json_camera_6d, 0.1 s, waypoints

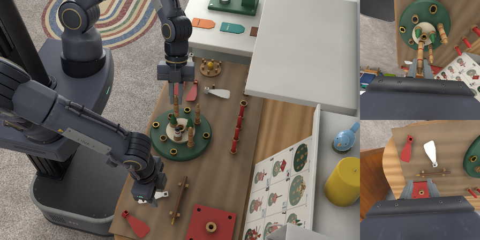R -66 207 1026, 16 61 78, 26 -79 56, 37. L -13 -63 1175, -2 88 47, 100 5 -7, 15. Base. Camera 1106, -3 -59 -81
{"right": {"position": [-0.066, 0.207, 1.026], "rotation": [-0.953, -0.110, 0.281, 0.256, -0.787, 0.561], "gripper": 0.037}, "left": {"position": [-0.013, -0.063, 1.175], "rotation": [0.084, -0.471, 0.878, 0.996, 0.053, -0.066], "gripper": 0.015}, "base": [0.000, 0.000, 0.000]}

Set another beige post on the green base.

{"right": {"position": [-0.065, 0.207, 1.026], "rotation": [-0.953, -0.110, 0.281, 0.256, -0.787, 0.561], "gripper": 0.037}, "left": {"position": [-0.057, -0.005, 1.188], "rotation": [0.237, -0.420, 0.876, 0.968, 0.183, -0.174], "gripper": 0.010}, "base": [0.000, -0.001, -0.001]}
